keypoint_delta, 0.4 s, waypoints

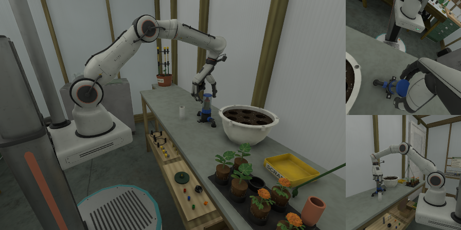R 204 298 928, 33 94 3, -94 33 -8, 64, tips 22 24 177, 34 109 178, 9 109 178, -14 57 94, -30 56 84. Base. Camera 455, -1 41 91, 100 2 0

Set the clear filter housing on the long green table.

R500500496485504511516494504t500507500i500492500m500492500r500500500l500500499 B500500500
